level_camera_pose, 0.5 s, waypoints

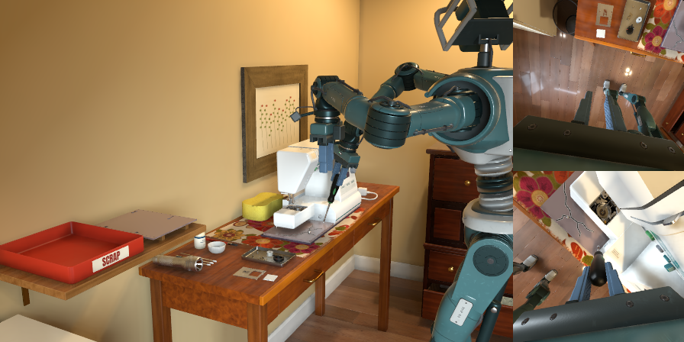R 284 434 1836, -24 95 18, -44 -27 85, 25. L 180 284 1356, 0 100 0, 51 0 86, 23. Base. Camera 1382, 0 21 98, 100 2 0
R571608709476595518456473585025 L545571589500600500551500586023 B500500500

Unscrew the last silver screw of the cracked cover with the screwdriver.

R571608709475595518518486597000
